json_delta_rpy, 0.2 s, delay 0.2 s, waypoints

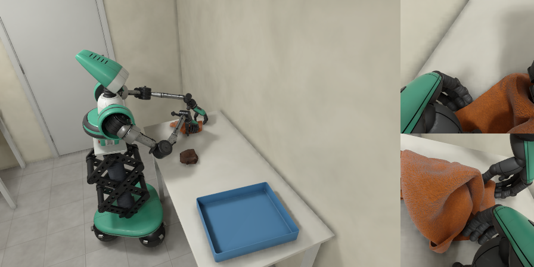R 530 15 20, -9 -8 -99, 72 68 -12, 42, tips 15 18 124, 20 75 125, 4 75 125, -12 76 121, -28 78 109. L 650 117 17, -8 4 -100, -90 44 9, 43, tips 15 -18 124, 21 -75 125, 4 -76 125, -13 -76 122, -28 -78 109. Base. Camera 49 -1519 1123, 28 77 -57, 93 -36 -3

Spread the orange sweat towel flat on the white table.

{"right": {"position": {"x": 1.1, "y": -6.7, "z": -3.1}, "rotation": {"roll": 0.0, "pitch": 0.5, "yaw": -0.4}, "grip": 0.45, "thumb": {"thumb_x": -0.1, "thumb_y": 0.0, "thumb_z": -0.2}, "index": {"index_x": 1.0, "index_y": 2.0, "index_z": 1.0}, "middle": {"middle_x": 0.0, "middle_y": 2.0, "middle_z": 1.0}, "ring": {"ring_x": 0.0, "ring_y": 0.5, "ring_z": 0.0}, "little": {"little_x": 0.1, "little_y": 0.2, "little_z": 0.0}}, "left": {"position": {"x": -3.0, "y": 1.5, "z": -3.3}, "rotation": {"roll": -0.3, "pitch": -0.2, "yaw": 0.0}, "grip": 0.35, "thumb": {"thumb_x": 1.0, "thumb_y": -5.0, "thumb_z": 0.0}, "index": {"index_x": 0.0, "index_y": 4.0, "index_z": 0.0}, "middle": {"middle_x": 0.0, "middle_y": 5.0, "middle_z": 0.0}, "ring": {"ring_x": 0.0, "ring_y": 5.0, "ring_z": 0.0}, "little": {"little_x": 0.0, "little_y": 7.1, "little_z": 0.0}}, "base": {"forward": -0.3, "left": -0.4, "turn_left": 0.0}}
